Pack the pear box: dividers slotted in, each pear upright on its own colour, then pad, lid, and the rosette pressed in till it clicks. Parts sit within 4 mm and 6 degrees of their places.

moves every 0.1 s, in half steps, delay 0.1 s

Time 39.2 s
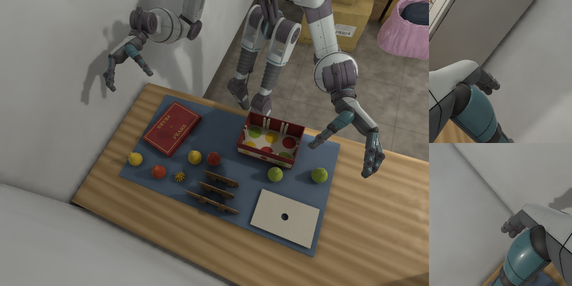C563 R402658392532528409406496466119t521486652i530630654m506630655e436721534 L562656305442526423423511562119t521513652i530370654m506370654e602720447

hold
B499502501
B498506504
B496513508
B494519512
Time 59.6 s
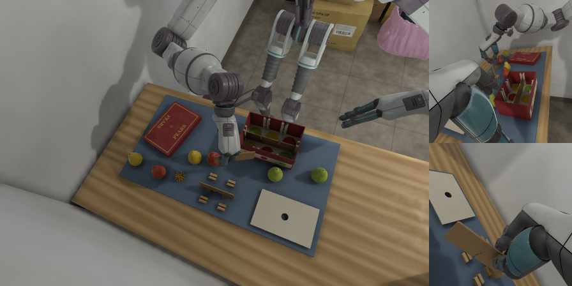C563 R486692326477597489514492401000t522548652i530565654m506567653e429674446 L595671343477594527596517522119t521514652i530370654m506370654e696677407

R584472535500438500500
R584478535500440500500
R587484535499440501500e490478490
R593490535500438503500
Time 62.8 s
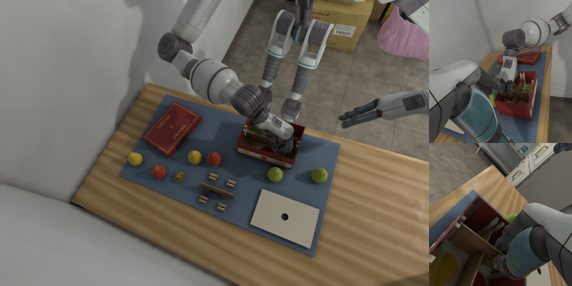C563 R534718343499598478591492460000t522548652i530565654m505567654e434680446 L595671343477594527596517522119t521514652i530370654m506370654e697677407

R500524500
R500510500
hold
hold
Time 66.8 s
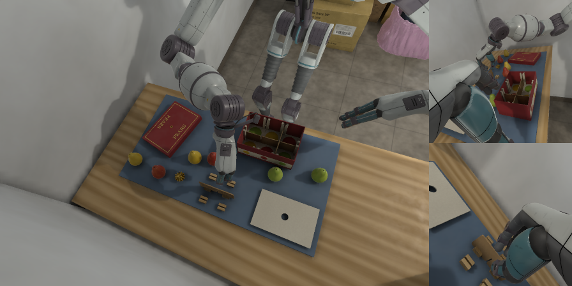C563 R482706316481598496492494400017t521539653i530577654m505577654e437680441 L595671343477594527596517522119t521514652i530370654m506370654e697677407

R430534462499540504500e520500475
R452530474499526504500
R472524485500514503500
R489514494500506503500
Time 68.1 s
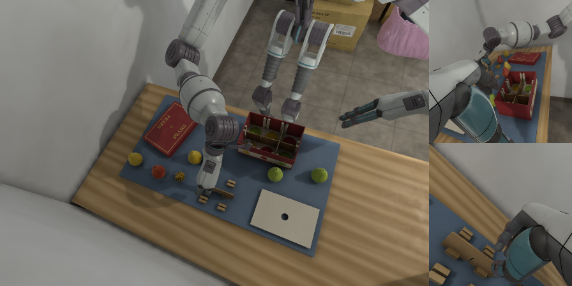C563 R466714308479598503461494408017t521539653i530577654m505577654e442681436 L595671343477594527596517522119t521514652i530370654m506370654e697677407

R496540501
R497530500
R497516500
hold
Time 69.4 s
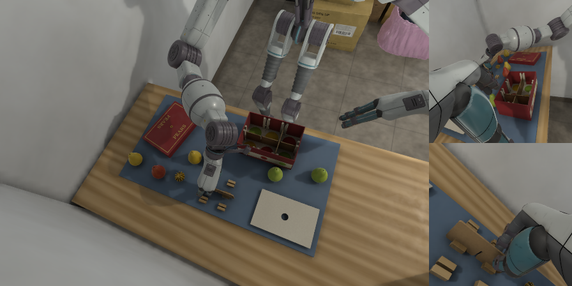C563 R465723308479598503461494408003t522547653i530570655m505570654e444684438 L595671343477594527596517522119t521514652i530370654m506370654e697677407

Rt500505498i500497499
Rt501513495i500493497m501497498
Rt502522492i500490495m501495497
Rt502522492i499488495m501494497
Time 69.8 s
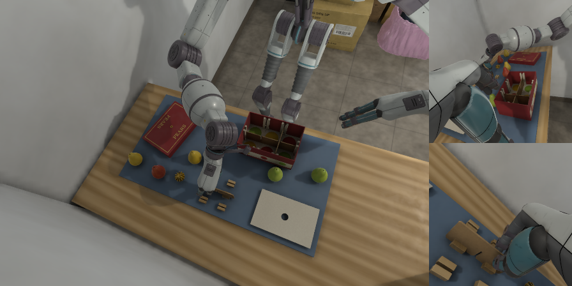C563 R465723308479598503461494408000t522548653i530567655m505568655e444684438 L595671343477594527596517522119t521514652i530370654m506370654e697677407

Ri499488495
Rt502520493
hold
hold
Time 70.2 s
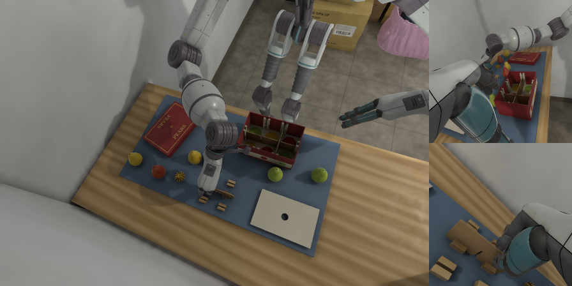C563 R465723308479598503461494408000t522550653i529568654m506568654e444684438 L595671343477594527596517522119t521514652i530370654m506370654e697677407

hold
R500496500
R500488500
R500472500
R501458501500498500500
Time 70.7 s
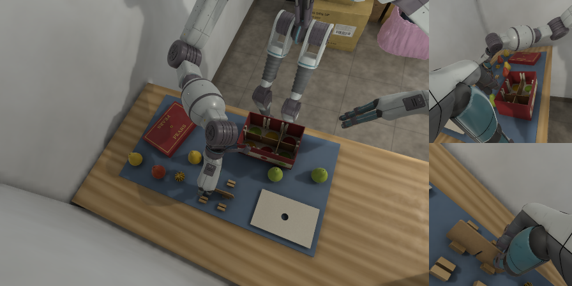C563 R465722308479598503461494408000t522550653i529568654m506569654e444684438 L595671343477594527596517522119t521514652i530370654m506370654e697677407

R506436506500486500500e475472500
R514418512499472501500e460464505
R528408526500458503500e450460518
R543414542500448503500
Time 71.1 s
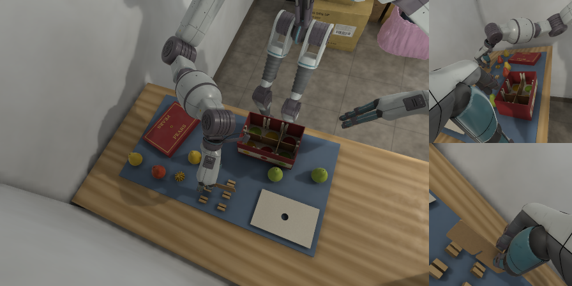C563 R467708310478598499474493404000t522550653i529568654m506569654e439679438 L595671343477594527596517522119t521514652i530370654m506370654e696677407

R554424550500442503500
R560444553500440503500
R563460556500440503500
R564470558499440501500e461476538
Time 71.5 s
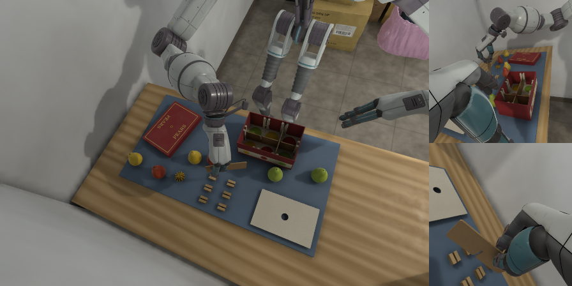C563 R478694320477597489515492401000t522550653i529568654m506569654e430673444 L595671343477594527596517522119t521514652i530370654m506370654e696677407

R564478558499440501500
R564482558501440501500
R568490559501438501500
R570494560500438503500
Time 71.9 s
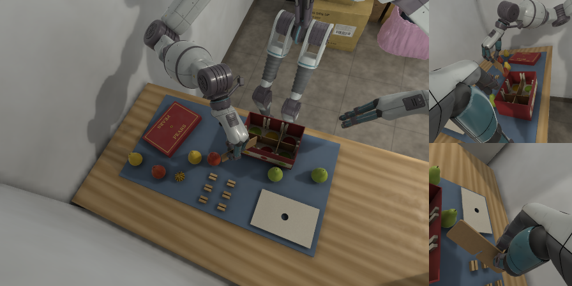C563 R490689330480596480550492414000t522550653i529568654m506569654e423669451 L595671343477594527596517522119t521514652i530370654m506370654e696677407

R575500566500440503500
R577506568501442501500
R575514566500448500500
R567520558500458500500
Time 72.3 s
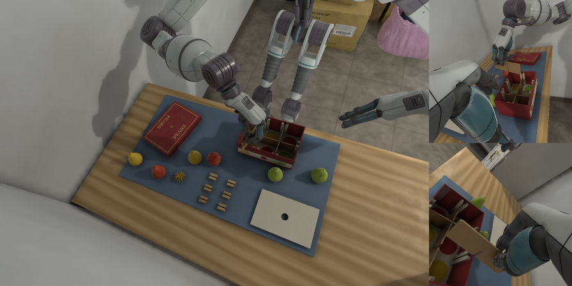C563 R507689344489595471584493446000t522550653i529568654m506569654e420666454 L595671343477594527596517522119t521514652i530370654m506370654e697677407

R549524542503472500500
R528522523503484500500
R511514509501492499500
hold
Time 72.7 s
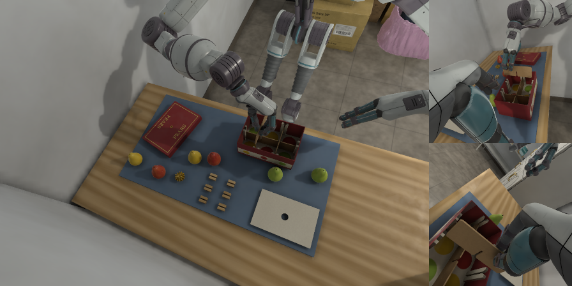C563 R516693351494595470592494462000t522550653i529568654m506569654e420668455 L595671343477594527596517522119t521514652i530370654m506370654e697677407

R500502500t503519493m500493497
hold
hold
hold
R497508500497498497500
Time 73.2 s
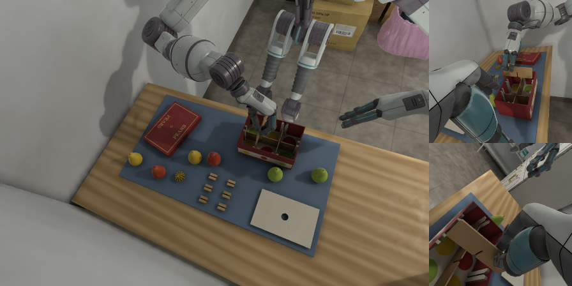C563 R516693352494595470592494462000t522550653i529568654m506568654e420669455 L595671343477594527596517522119t521514652i530370654m506370654e697677407

R494518500496498496500
R496526501496498496500
R499524501
R501520504501500499500
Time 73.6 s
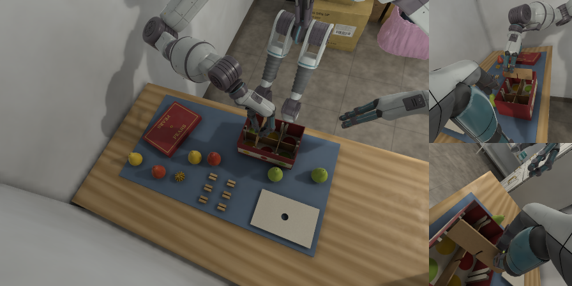C563 R516696351496595468593491463000t522550653i529568654m506568654e420671458 L595671343477594527596517522119t521514652i530370654m506370654e697677407

R503514503504500499500
R501514499506500497500
R499516496510500496500
R497522494510500496500
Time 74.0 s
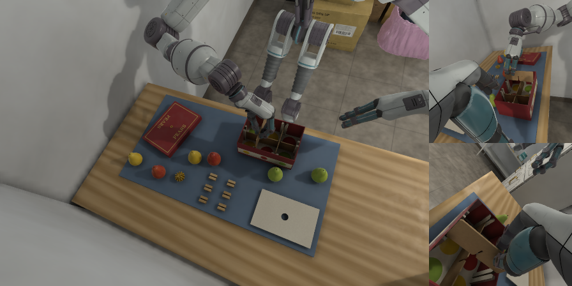C563 R516700352498595470593490464000t522550653i529568654m506568654e421672459 L595671343477594527596517522119t521514652i530370654m506370654e697677407

R497526494509500497500
R499536496506500497500
R497544497e504510507
R500552500
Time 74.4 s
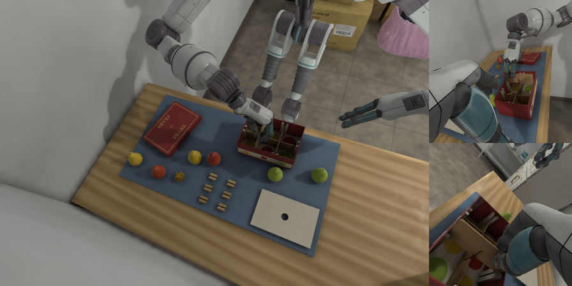C563 R516706351500597476592490463000t522550653i529568654m506568654e422673458 L595671343477594527596517522119t521514652i530370654m506370654e697677407

R499554499
R500556500
R500550500
R500536500
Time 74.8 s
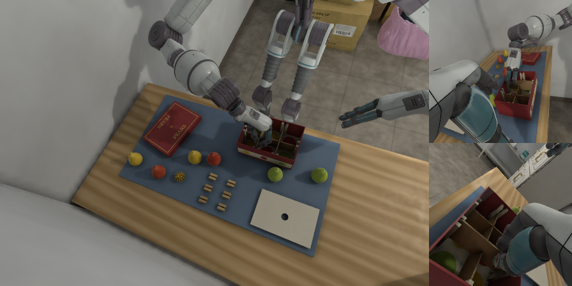C563 R516717351501597476592490463000t522550653i529568654m506568654e424677461 L595671343477594527596517522119t521514652i530370654m506370654e697677407

R501522501
R500512500
hold
R500500500
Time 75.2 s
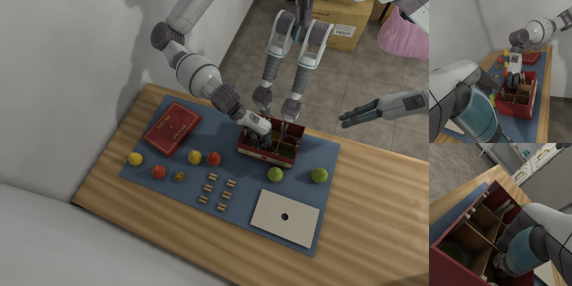C563 R516722351501597476592490463000t522550653i529568654m506568654e425679462 L595671343477594527596517522119t521514652i530370654m506370654e697677407

hold
Rt502514495i500490496m500494497
Rt501505499i500497499m500498499
Rt500499500i500501500m500501500
hold
Rt500499500i500501500m500501500
Rm500501500
Rt500497500i500503500m500503500
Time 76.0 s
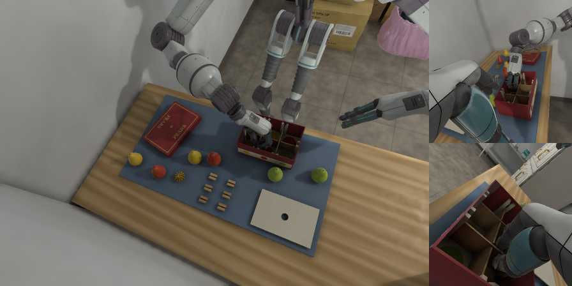C563 R516722351501597476592490463001t521548653i529570655m505570655e425679462 L595671343477594527596517522119t521514652i530370654m506370654e697677407

Rt500492500i500507500m500506500
hold
Ri500503500
Rt500498500
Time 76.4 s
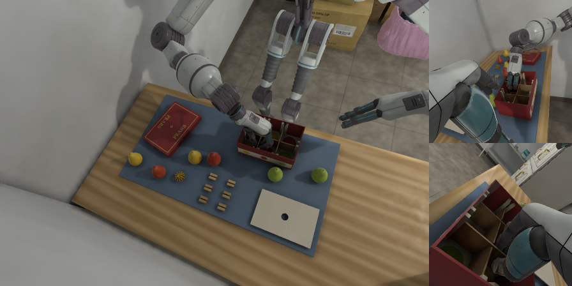C563 R516722351501597476592490463014t521541653i530576655m505576655e425679462 L595671343477594527596517522119t521514652i530370654m506370654e697677407

hold
R500498500
R500488500
R500476500
R500462500
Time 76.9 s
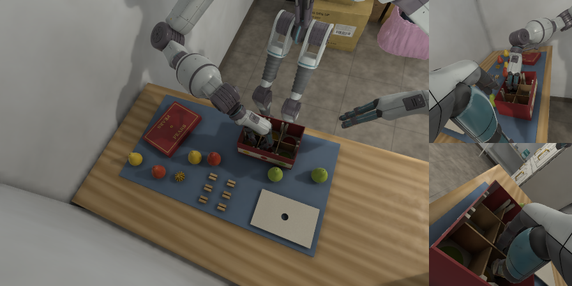C563 R516722351501597476592490463015t521540653i530576655m505576655e425679462 L595671343477594527596517522119t521514652i530370654m506370654e697677407

R500450500
R500434500
R499430499
R500442500
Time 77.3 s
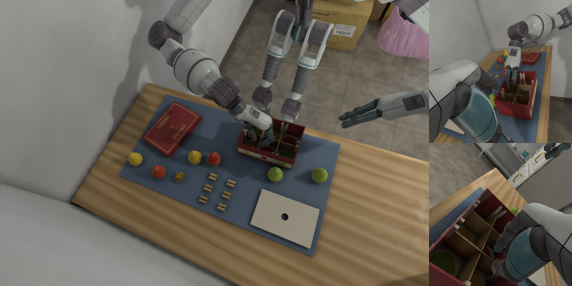C563 R516711351501597476592490463015t521540653i530576655m505576655e423675460 L595671343477594527596517522119t521514652i530370654m506370654e697677407

R500462500
R500480500
hold
hold
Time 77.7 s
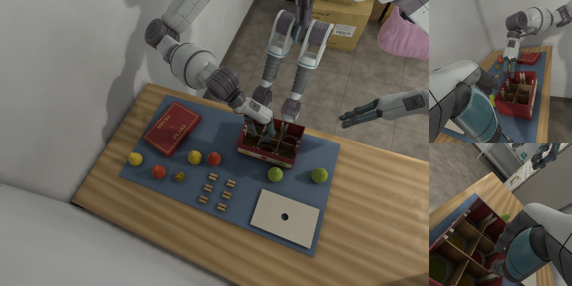C563 R516702351501597476592490463015t521540653i530576655m505576655e422672458 L595671343477594527596517522119t521514652i530370654m506370654e697677407

hold
Rt500498500i500503501m501499499
Rt499487502i499516503m501491493
Rt499469503i496535503m502478471
Rt500455500i494545499m502481453
Rt501462497i493537495m502491452
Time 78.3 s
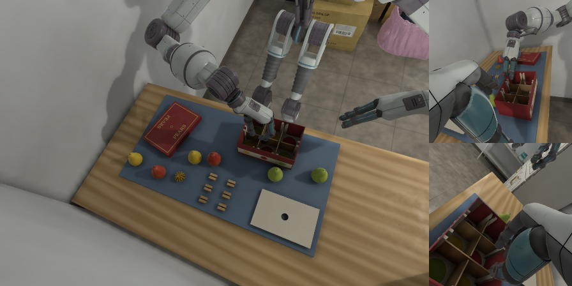C563 R516702351501597476592490463030t520528656i528592658m506565644e422672458 L595671343477594527596517522119t521514652i530370654m506370654e697677407

Rt501474495m501498472
Rm500498488
Rm500499494
hold
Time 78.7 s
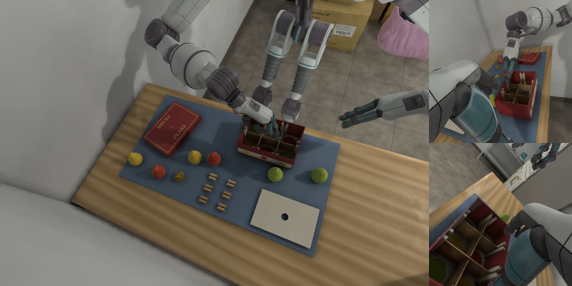C563 R516702351501597476592490463082t521488652i522629653m508554598e422672458 L595671343477594527596517522119t521514652i530370654m506370654e697677407

R501498499t500508502i500497501
R501494499t500512502i500494502
R503490494499500501500t500514501i500491501
R507484490497500503500t500512500i500490501
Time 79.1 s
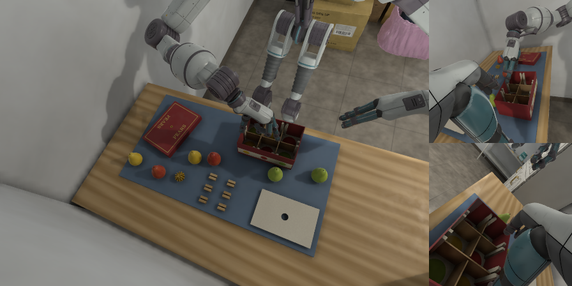C563 R516702351501597476592490463077t521493653i522626654m508554593e422672457 L595671343477594527596517522119t521514652i530370654m506370654e697677407

R513482482493502504500t500510500i500490500
R520484472491502506500t500510500i500490500
R527490462491502506500t500510500i500490500
R532496455489502508500t500511500i500489500
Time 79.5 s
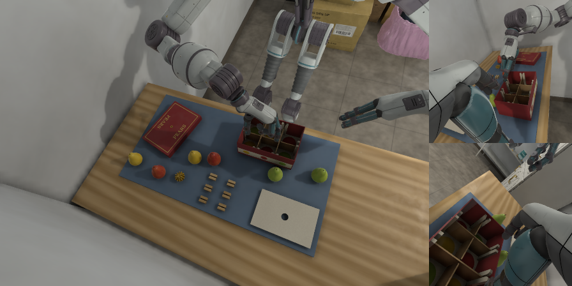C563 R518699348499596473592491462058t522505653i522615655m508554593e423671453 L595671343477594527596517522119t521514652i530370654m506370654e697677407

R535502450487504510500t500510500i500489500e528502454
R538506447487504510500t500509500i500489500
R536510445484504510500t500508500i500489500
R533516448484504510500t500498500i500499500
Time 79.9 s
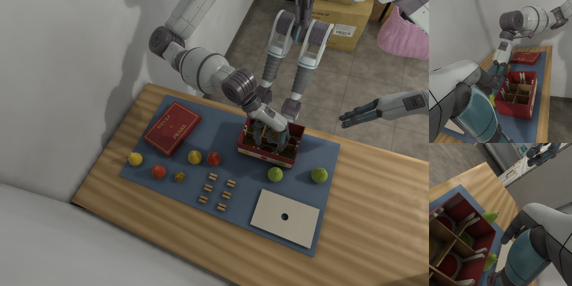C563 R524698338492594466592493461039t522518653i522601655m508554593e429672443 L595671343477594527596517522119t521514652i530370654m506370654e697677407

R528522454486502508500t500504499i500494499m500500498
R523526461489502505500t500499500i500498500m500501500
R515528469491502506500t500504500i500495500
R509526480493502504500t500501500i500499500m500500501
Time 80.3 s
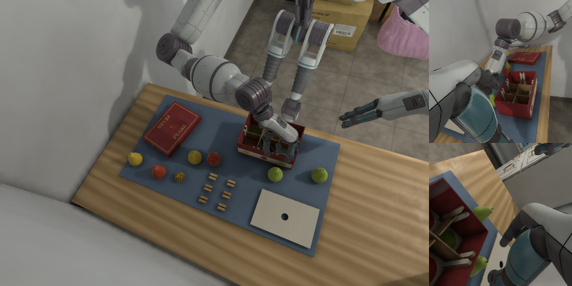C563 R531703326485589457591495460030t521523653i522592654m508554592e436675437 L595671343477594527596517522119t521514652i530370654m506370654e697677407

R504520487494502503500t501510499i501491499m500500498
R503516494496500501500t500501500i500498500m500499500
R500508497497500503500t500501500i500499500m500500501
Ri499503500m500500501
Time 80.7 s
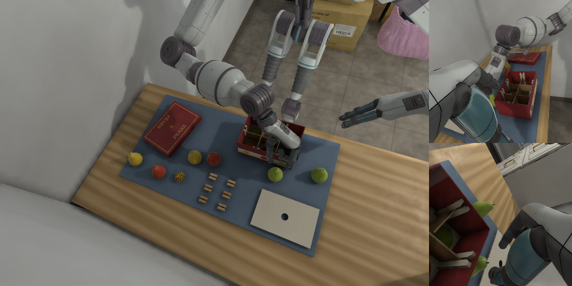C563 R532707323483587454591496459022t522528653i522587654m508554592e439678436 L595671343477594527596517522119t521514652i530370654m506370654e697677407

hold
R500500500
hold
R499508499
R497520494
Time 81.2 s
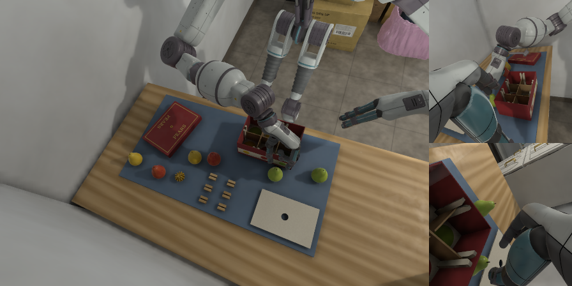C563 R532707323482587453591497459025t522526653i522590654m508554593e439678436 L595671343477594527596517522119t521514652i530370654m506370654e697677407

R496538490
R496550487
R496550490
R496538493
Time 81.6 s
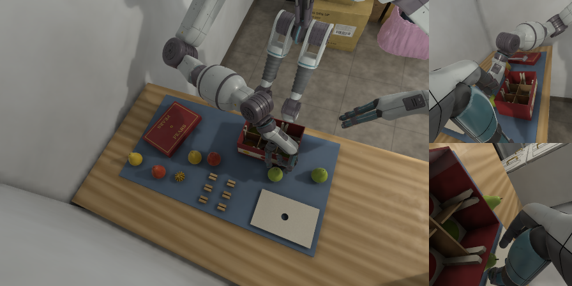C563 R531716321482587454591497459025t522526653i522590654m508554593e440680437 L595671343477594527596517522119t521514652i530370654m506370654e697677407

R497520494
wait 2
Rt500502500
Rt500505500i501496500
hold
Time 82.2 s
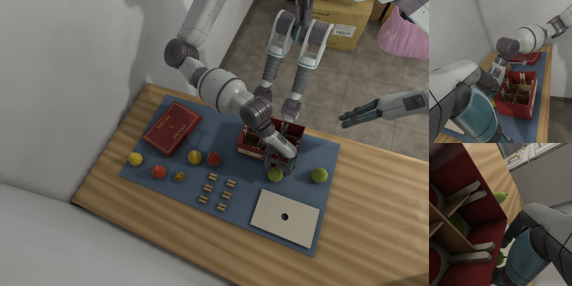C563 R531719320482587453591497459025t522526653i522590654m508554593e441682438 L595671343477594527596517522119t521514652i530370654m506370654e697677407

Rt499504500
Rt500504500i500497500
Ri500497500
Rt500503500
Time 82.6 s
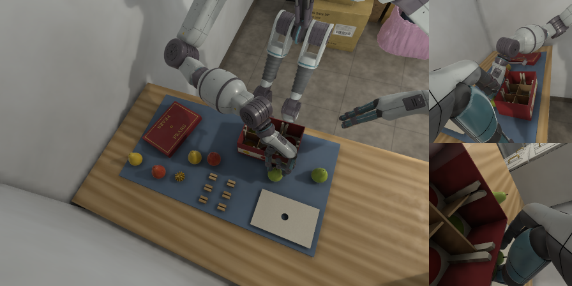C563 R530719320482587453591497459017t521532653i523586654m508554593e441682438 L595671343477594527596517522119t521514652i530370654m506370654e697677407

Rt500499500i500497500
Ri500497500
Ri500497500
Ri500497500
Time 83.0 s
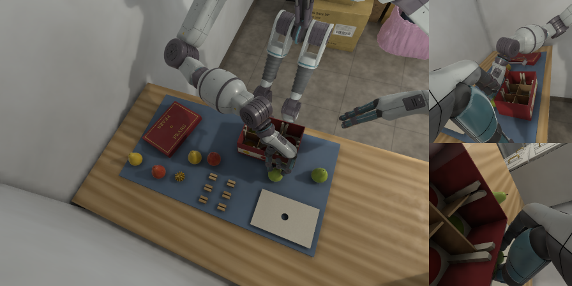C563 R530719320482587453591497459015t521532653i523582654m508554593e441682438 L595671343477594527596517522119t521514652i530370654m506370654e697677407

Ri500497500
Ri500497500
Ri500496500
Ri500499500
Rt500504499i500498499
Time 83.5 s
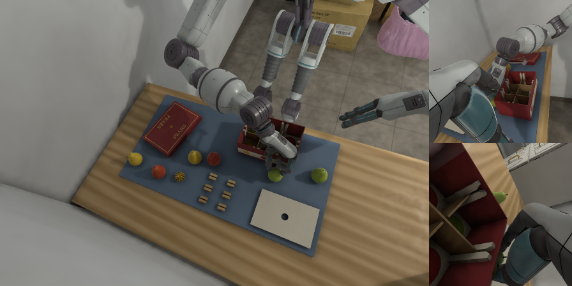C563 R531719320482587453591497459014t521532653i523578655m508554593e441682438 L595671343477594527596517522119t521514652i530370654m506370654e697677407

Rt501508498i501495498m500500496
Rt501507499i501496499
Rt500505499m500500496
Ri500496499m500500496
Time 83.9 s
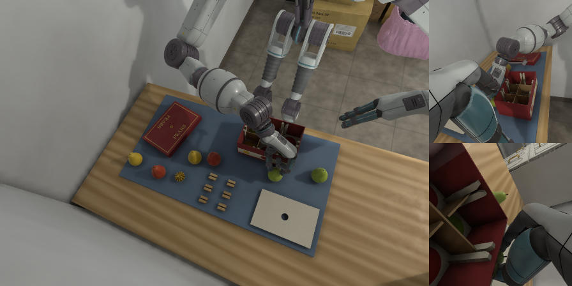C563 R530719320482587453591497459011t522534653i524578654m508554589e441682438 L595671343477594527596517522119t521514652i530370654m506370654e697677407

Rt500505499i500495499m500500496
Rt501506499i501494499m500500496
Rm500500496
Rt501507499i501494499m500500496
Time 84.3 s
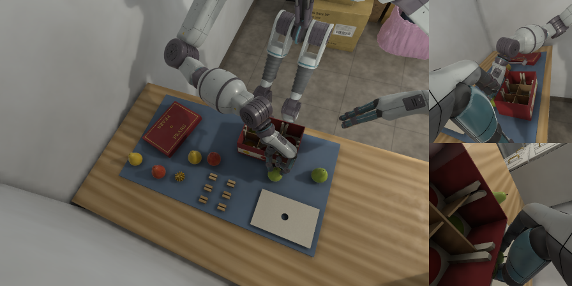C563 R530719320482587453591497459011t521534653i524577654m509554585e441682438 L595671343477594527596517522119t521514652i530370654m506370654e697677407

R500496500t501508499i501493498m500500496
R500488500m500500497
R500472500t501509498i501492498m500501497
R500452500500496500500
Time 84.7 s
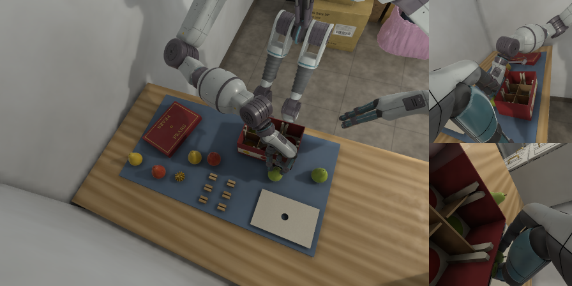C563 R531718320482587453591497459010t521534653i524577654m509554580e441681438 L595671343477594527596517522119t521514652i530370654m506370654e697677407

R499428504499482499500t501510498i501492498m500501499
R498410507497466500500t501511497i501490497
R500398514496452501500t501512498i501489497
R507398524497442500500t502513497i502487496
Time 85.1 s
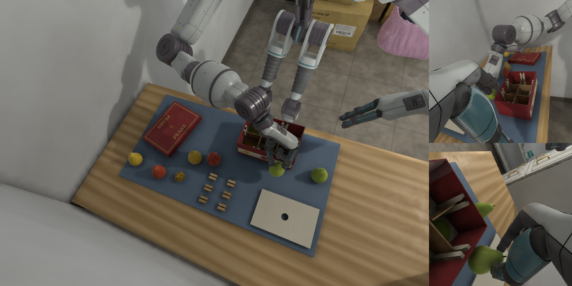C563 R531705321488586450595496470010t521535653i524577655m509556579e436673435 L595671343477594527596517522119t521514652i530370654m506370654e696677407

R515410541496438499500t502514497
R527430557496438499500i502486496
R534472570496444499500
R536508571497454500500
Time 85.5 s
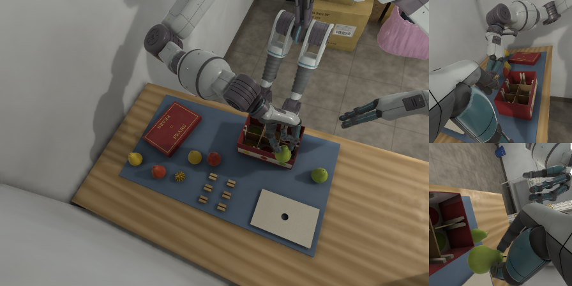C563 R536685330512583446599496516010t521535653i524576654m509556579e429660432 L595671343477594527596517522119t521514652i530370654m506370654e696677407

R526532553500468500500
R517528529500482500500
R508518511501492499500
hold
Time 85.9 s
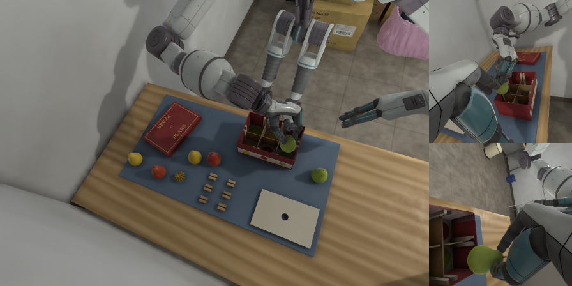C563 R541690339523582448593497535010t521535653i524576654m509556579e430663434 L595671343477594527596517522119t521514652i530370654m506370654e697677407

hold
hold
R500510500
R500524500499498499500
R500544500e501518513
